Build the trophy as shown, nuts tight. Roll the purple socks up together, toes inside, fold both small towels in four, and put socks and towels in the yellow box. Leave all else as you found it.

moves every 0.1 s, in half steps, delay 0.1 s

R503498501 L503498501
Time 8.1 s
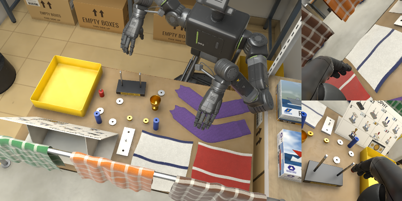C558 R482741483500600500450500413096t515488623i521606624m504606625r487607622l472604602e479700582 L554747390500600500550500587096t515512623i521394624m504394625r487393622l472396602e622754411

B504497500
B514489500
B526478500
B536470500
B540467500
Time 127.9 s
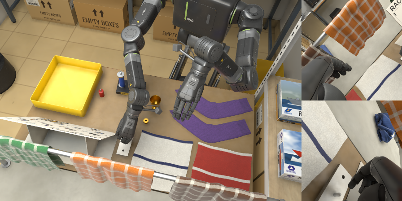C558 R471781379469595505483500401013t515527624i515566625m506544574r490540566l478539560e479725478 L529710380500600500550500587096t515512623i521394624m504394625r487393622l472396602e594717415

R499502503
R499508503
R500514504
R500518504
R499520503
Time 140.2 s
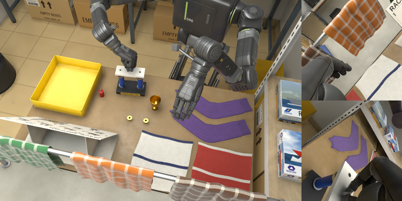C558 R475753455503595470599493489000t515538624i516553626m506545563r490543556l478542550e435721542 L529710380500600500550500587096t515512623i521394624m504394625r487393622l472396602e593718415

hold
R504498502
R504500502
R503504501
R503506501
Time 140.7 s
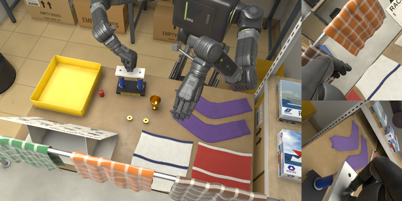C558 R475753455503595470599493489000t515538624i516553626m506545563r490543556l478542550e435721543 L529710380500600500550500587096t515512623i521394624m504394625r487393622l472396602e593718415

R503506501
R503506501
R503508501
R503510501
R503514501
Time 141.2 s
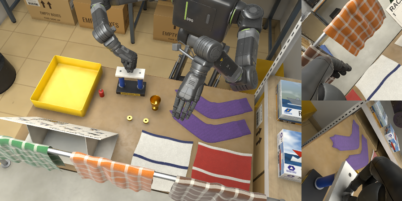C558 R475754455503595469599493489000t515538624i516553626m506545563r490543556l478542550e436721543 L529710380500600500550500587096t515512623i521394624m504394625r487393622l472396602e593718415

R503516501t506527488
R503518501
R503520501
Rt504527488
hold
hold
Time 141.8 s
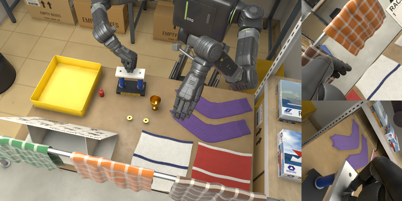C558 R475755455503595469599494488000t515539624i516554626m506545563r490543556l478542550e436722543 L529710380500600500550500587096t515512623i521394624m504394625r487393622l472396602e593718415

Rt502514495i503484494
Rt501500500i500499500
Rt500499500i500501500
R503520501t500498500i499501500
Rt501499500i500502500
Rt500498500i499507501
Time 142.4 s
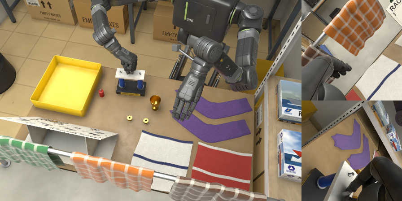C558 R475757454503595470599493489000t514536624i516554626m506545563r490543556l478542550e436723543 L529710380500600500550500587096t515512623i521394624m504394625r487393622l472396602e593718415

Rt501492500i499513499m500499504r500498504l500499503
Rt501487500i499514497m500498507r500499503
Rt501486500i499510498m500499507r500498507l501498506
Rt501489500i499504500m500500505r500500504l501499503
Rt501492500m500501504r500500504l501498503
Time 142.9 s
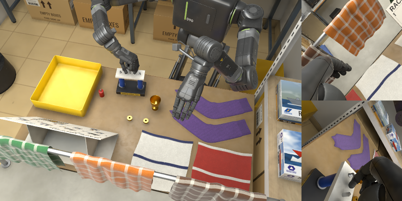C558 R475757455503595470599493489016t515524624i515568625m507543570r490541561l478540555e436722543 L529710380500600500550500587096t515512623i521394624m504394625r487393622l472396602e593718415

Rm500500502r500500502l501499503
Rt501497500i500499500m500500502r500500502
Rt501499501m500500502r500500502l500500502
Rt501501501r500499501
Rr500499501
Rt501502501r500499501
Rt501503501
Rt501503500
Rt501503500
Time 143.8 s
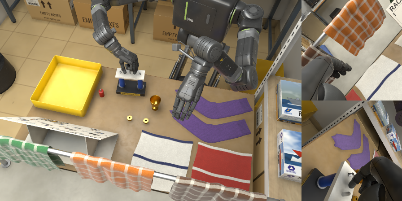C558 R475757455503595470599494489019t515522625i515567626m507543574r490540566l479539559e436722543 L529710380500600500550500587096t515512623i521394624m504394625r487393622l472396602e593718415

Rt501504500
Rt501504500
Rt501504499
hold
Rt501503499
Rt502503499
R505492501
R504484500
R502472496500502500500t500500501e499484491
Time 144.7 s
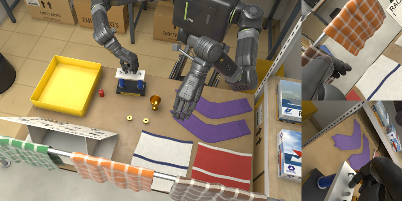C558 R475757455503595470599493489013t516527624i515567626m507543574r490540566l479539559e436722543 L529710380500600500550500587096t515512623i521394624m504394625r487393622l472396602e593718415

R502468492504504500500t499500501
R504468484510506501500
R506474475514508503500t499500500
R507476468516510504500
R507478465518512503500
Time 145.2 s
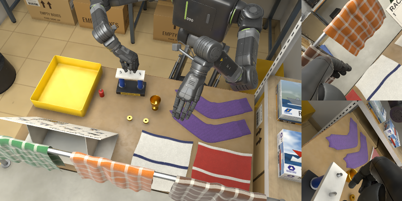C558 R476750451501597477599495484013t515527624i515567626m507543574r490540566l479539559e436719537 L529710380500600500550500587096t515512623i521394624m504394625r487393622l472396602e594717415

R507480468520512502500
R506482471517510501500
R504486479513508502500
R503490486508506502500
hold
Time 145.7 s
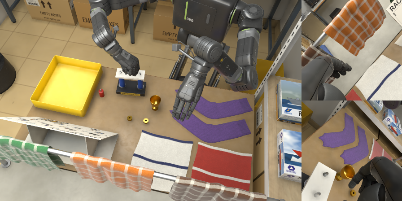C558 R476747444498600491597500475013t515527624i515567626m507543574r490540566l479539559e438715525 L529710380500600500550500587096t515512623i521394624m504394625r487393622l472396602e594717415

hold
hold
Rt500499500i500501500
Rt500491502i500511502m499501509
Rt499477502i504524502m498514535
Rt500469499i507532499m497541547
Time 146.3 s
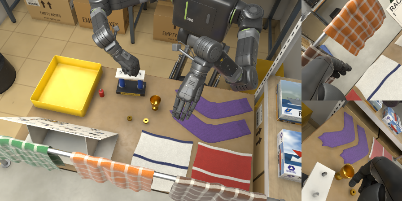C558 R476746444498600492597500474022t515522626i515575627m506543580r490540566l479539559e439715524 L529710380500600500550500587096t515512623i521394624m504394625r487393622l472396602e594717415

Rt500471496i505525496m499558537
Ri505514497m502542516
Rt500491498m502523501
Rm502510500
Ri501500500
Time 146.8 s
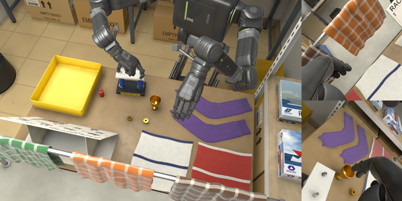C558 R476746444498600492597500474096t515488623i523606624m506601625r490540566l479539559e439715524 L529710380500600500550500587096t515512623i521394624m504394625r487393622l472396602e594717415

hold
Rm500501500
hold
R503498501t500508502i500498501m500498500
R503498493500502500500t500513502i500492501m500492500
R501498483502506499500t500516501i500488500m500488499
R503500470502510499500t500512500i500489500m500489500
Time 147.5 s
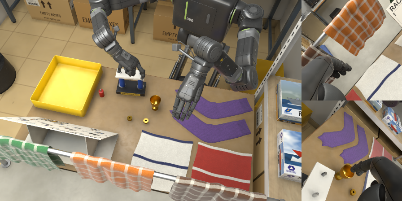C558 R476746443498600492597500474092t515494624i523601626m507603626r490540566l479539559e439715523 L529710380500600500550500587096t515512623i521394624m504394625r487393622l472396602e594717415

R501502460503514498500t500510500i500491500m500488500
R504502451503518498500t500511500i500489500m500488500
R500502446504520500500t500513500i500490500m500488500
R502502445504522500500t500505500i500490500m500488500e518488459
R501504443503522498500t500503500i500496500m500495500
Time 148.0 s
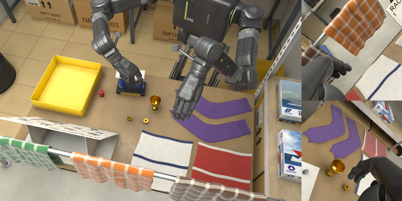C558 R476747433499600495593499462054t515514625i523582626m506583625r490540566l479539559e442715515 L529710380500600500550500587096t515512623i521394624m504394625r487393622l472396602e594717415

R501510448503518498500t500502500i500495500m500495500
R501514451502516499500t500503500m500497500
R500520458502514499500t500501500m500498500
R499526463502512499500t501509499i500494499m500495499r500500498l500501499
R499534468502510499500t500501500i500499500m500499500r499500500l500500501
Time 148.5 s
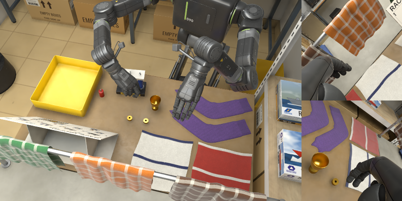C558 R476750420500600499585499448041t515518625i523575626m506575625r490540566l479539559e447714506 L529710380500600500550500587096t515512623i521394624m504394625r487393622l472396602e594718415

R500538472500508500500r500500501l500500501
R497544479r500500501
R497548483
R496552486
R497554488
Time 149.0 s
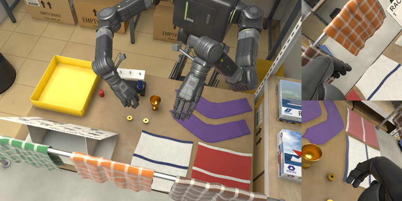C558 R475761413500600500582500443039t515520625i523574626m506574625r490540566l478539560e451719501 L529710380500600500550500587096t515512623i521394624m504394625r487393622l472396602e594718415

R497554490
R498556492500502500500e514520489
R499556494
R501554497
R503548501
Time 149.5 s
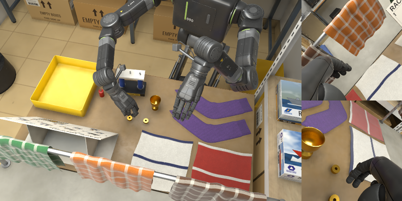C558 R474775410501600500582500443039t515519625i523574626m506574625r490540566l478539560e455725498 L529710380500600500550500587096t515512623i521394624m504394625r487393622l472396602e594717415

R501540502
R500526500
R501518502
R501506502
hold
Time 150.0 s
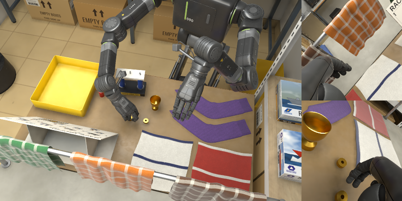C558 R474785410501600500582500443039t515519625i523574626m506574625r490540566l478539560e457729497 L529710380500600500550500587096t515512623i521394624m504394625r487393622l472396602e594717415

hold
hold
hold
R499498503
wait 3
R501502502
R501508502
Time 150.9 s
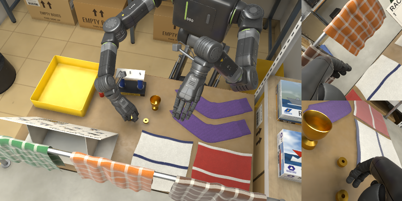C558 R474785410501600500582500443039t515519625i523574626m506574625r490540566l478539560e457730497 L529710380500600500550500587096t515512623i521394624m504394625r487393622l472396602e594717415

R501516502
R502520503
R502518503
R501514502
R501510502
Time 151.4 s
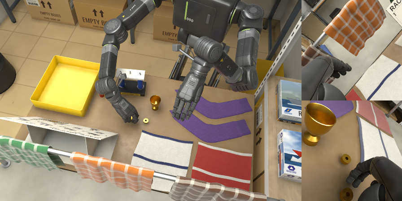C558 R474790410501600500582500443039t515519625i523574626m506574625r490540566l478539560e458732497 L529710380500600500550500587096t515512623i521394624m504394625r487393622l472396602e594717415

R499508503
R499502503
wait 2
Rt500506500i500494500m500495500
hold
Rt500506500i500494500m500495500
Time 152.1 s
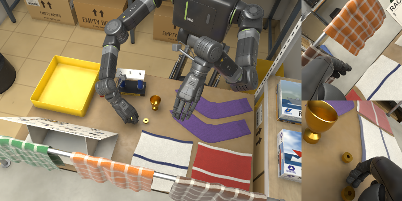C558 R474791410501600500582500443037t515521625i523572626m506573625r490540566l478539560e458733497 L529710380500600500550500587096t515512623i521394624m504394625r487393622l472396602e594717415

Rt500505500i500493500m500495500
Rt500505500i500494500m500495500
Rt500505500i500493500m500495500
Rt500501500i500498500m500495500
Ri500499499m500495500
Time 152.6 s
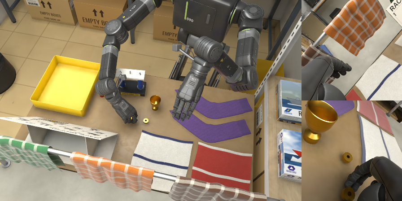C558 R474791410501600500582500443021t515528625i524563626m506564625r490540566l478539560e458733497 L529710380500600500550500587096t515512623i521394624m504394625r487393622l472396602e594717415

Rt500504499i500496499m500499500
Rt501513497i499492498m500497498r500500499l501500499
Rt502519495i499489497m500495497r500500497l501500497
Ri498490497m499494497
Rt502518495i498489497r500500497l501500497
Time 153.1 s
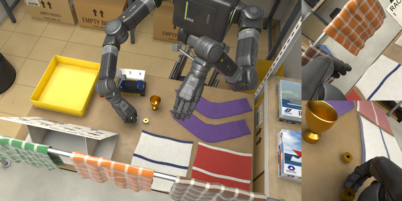C558 R474791410501600500582500443018t514529625i524562626m507562625r490540565l479539559e458733497 L529710380500600500550500587096t515512623i521394624m504394625r487393622l472396602e594717415

Rm499493497r500500497l501500497
Rt503518494r500500497
Ri498488496r500500497l500500498
Rt503519494r500500497l500500498
Rl500500498
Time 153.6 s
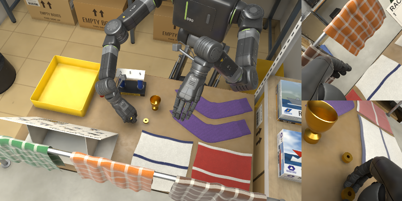C558 R474791410501600500582500443017t514530624i525562626m506561625r490540560l479539555e458733497 L529710380500600500550500587096t515512623i521394624m504394625r487393622l472396602e594717415

R501490502t503519494m500493497r500501498l500501498
R501482502t503520494i497488496
R501468502i497488496m500492497r500501499l500501499
R501460502i497487496r500501499l500501499
R503450501t503521493i497487495e488472500
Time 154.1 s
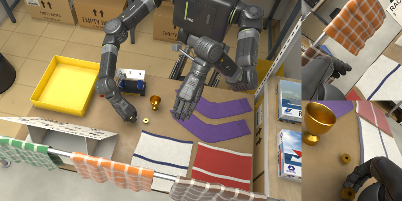C558 R474789410501600500582500443016t515530624i525561626m505561625r490541558l479540552e458732497 L529710380500600500550500587096t515512623i521394624m504394625r487393622l472396602e594717415

R501442502r499501499l500501499
R502432503i497486495r499501499
R500424504500498500500t503522492m501491496
R501422509500496500500r500502499
R497426518500494500500
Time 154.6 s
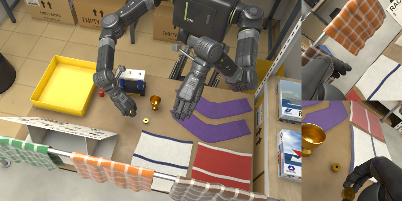C558 R474774410500600500582500443016t515531624i525561626m506561625r490542556l478541551e454724498 L529710380500600500550500587096t515512623i521394624m504394625r487393622l472396602e594718415

R495432531500490500500
R491440540500486500500
R489448551500482500500e476474526
R487450559500480500500
R485454565502478499500
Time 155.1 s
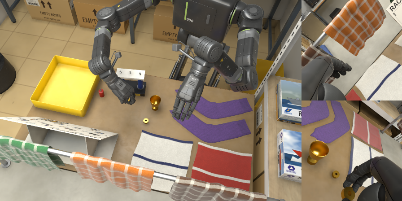C558 R472758418500600500587500451016t516531624i526561626m507561625r490543556l478542551e449718503 L529710380500600500550500587096t515512623i521394624m504394625r487393622l472396602e594718415

R484458568502476499500
R485466569500474500500
R484476570500474500500
R483486573502472499500i496485494
R482494576502470499500
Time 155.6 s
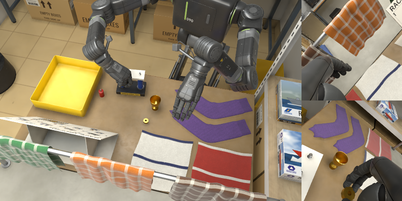C558 R468749434500600499595500470016t516531624i526561626m507561625r490543556l478542551e443715514 L529710380500600500550500587096t515512623i521394624m504394625r487393622l472396602e594718415

R484500575503470501500
R485500569501472502500
R488500561500476500500e487496536
R490502550502482499500
R494508534502488499500
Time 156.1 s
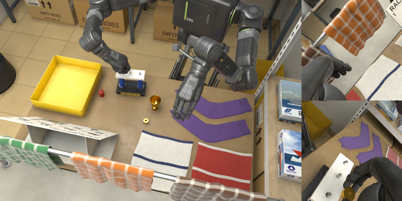C558 R464749452500600499600500494016t515530624i526561626m507561625r490543556l478542551e438716524 L529710380500600500550500587096t515512623i521394624m504394625r487393622l472396602e594718415

R500514519502492499500
R501514509
R500510504
R501504502
hold
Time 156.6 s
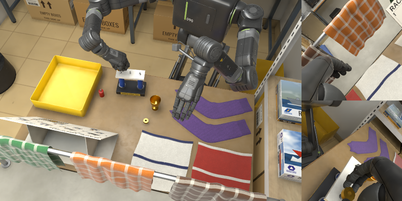C558 R462752456501600500600499500016t515530624i526561626m507561625r490543556l478542551e438717527 L529710380500600500550500587096t515512623i521394624m504394625r487393622l472396602e593718415

R503498501
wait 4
R504498500
hold
hold
hold
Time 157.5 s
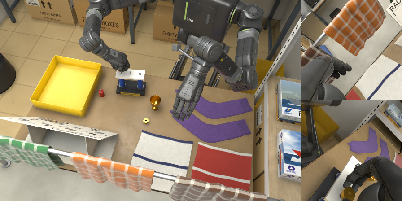C558 R463753456501600500600499500016t515530624i526561626m507561625r490543556l478542551e438717527 L529710380500600500550500587096t515512623i521394624m504394625r487393622l472396602e593718415

hold
R503500501
R503502501
R503504501
hold
R503502501
R503502501498500501500
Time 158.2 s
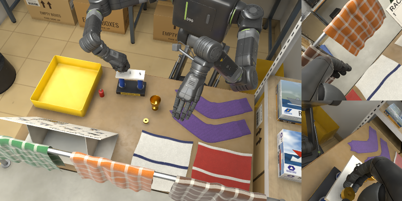C558 R463754456501600500600499500016t515530624i526561626m507561625r490543556l478542551e438717527 L529710380500600500550500587096t515512623i521394624m504394625r487393622l472396602e593718415

R504502502
R502502503
hold
hold
hold
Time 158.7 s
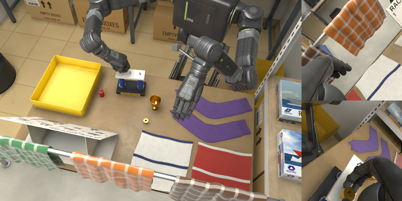C558 R463755456500600500600500500016t515530624i526561626m507561625r490543556l478542551e438718528 L529710380500600500550500587096t515512623i521394624m504394625r487393622l472396602e593718415

R502498499
R502500499
hold
R503502501
Rt504523492i495484494
R501500502
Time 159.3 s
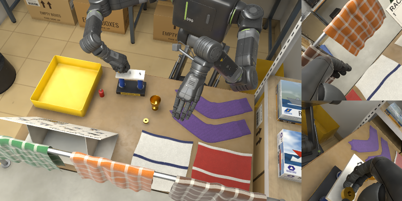C558 R463755456500600500600500500016t515530624i526561626m507561625r490543556l478542551e438718528 L529710380500600500550500587096t515512623i521394624m504394625r487393622l472396602e593718415

hold
Rt502523492i497484494m500493497
hold
hold
Rt500523492
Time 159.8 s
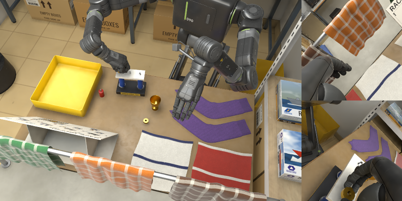C558 R463756456500600500600500500016t518530625i524562626m506561624r490543556l478542551e438718528 L529710380500600500550500587096t515512623i521394624m504394625r487393622l472396602e593718415

hold
hold
hold
hold
hold
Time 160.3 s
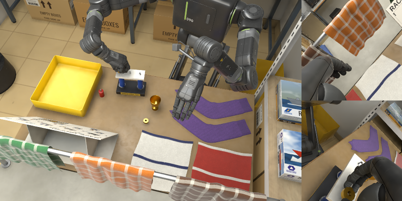C558 R463756456500600500600500500016t516530624i524562626m506561624r490543556l478542551e438718528 L529710380500600500550500587096t515512623i521394624m504394625r487393622l472396602e593718415

hold
hold
hold
Rt500522492
hold
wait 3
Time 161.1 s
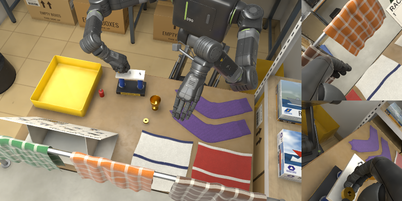C558 R463756456500600500600500500016t516530624i524562626m506561625r490543556l478542551e438718528 L529710380500600500550500587096t515512623i521394624m504394625r487393622l472396602e593718415

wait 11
Rt500522492
hold
hold
hold
hold
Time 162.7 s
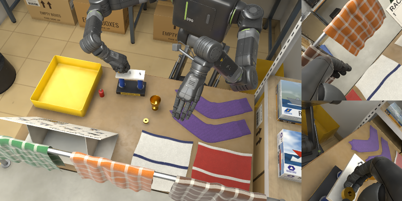C558 R463756456500600500600500500016t515530624i524561626m506562625r490543556l478542551e438718528 L529710380500600500550500587096t515512623i521394624m504394625r487393622l472396602e593718415

hold
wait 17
Rt502522493
hold
hold
hold
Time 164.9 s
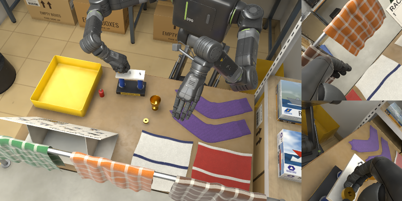C558 R463756456500600500600500500016t514530624i524561626m507562625r490543556l478542551e438718528 L529710380500600500550500587096t515512623i521394624m504394625r487393622l472396602e593718415

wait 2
R503498501500506500500
R503498501500516500500
R503498501500526500500
R503498501500534500500
R503498501500536500500
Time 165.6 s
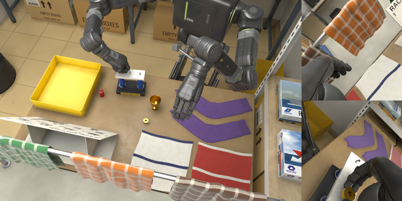C558 R463756456500600500599500488016t514530624i524561626m507562625r490543556l478542551e437718530 L529710380500600500550500587096t515512623i521394624m504394625r487393622l472396602e593718415

R503498501500538500500
R503498501500538500500t503522492
R503498501498538501500
R503498501498536501500e494490534
R501498502500538500500
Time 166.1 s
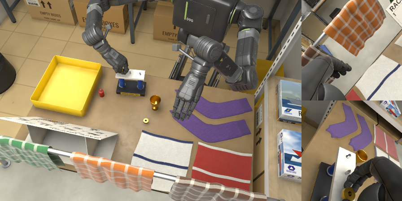C558 R463756456500600500590500456016t515530624i524561626m507562625r490543556l478542551e436719538 L529710380500600500550500587096t515512623i521394624m504394625r487393622l472396602e593718415

R502496499500538500500
R502498499500538500500
R503498501500536500500
R503498501500536500500
R503498501498538501500
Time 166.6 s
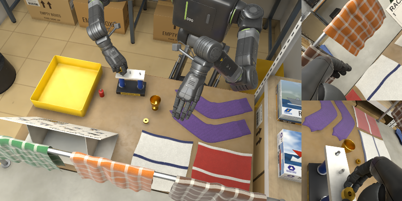C558 R463756456500600500571500430016t515530624i524561626m507562625r490543556l478542551e435717546 L529710380500600500550500587096t515512623i521394624m504394625r487393622l472396602e594718415

R503498501498538501500
R501498502500538500500
R500498500500536500500
R503498501500538500500
R503498501498538501500
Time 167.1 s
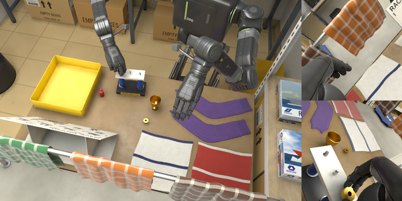C558 R463756456500600500545500411016t515530624i524561626m507561625r490543556l478542551e435716552 L529710380500600500550500587096t515512623i521394624m504394625r487393622l472396602e594718415

R502496499498538501500
R502496499500538500500
R502496499500538500500e499490503
R500496500500536500500
R500496500500530500500
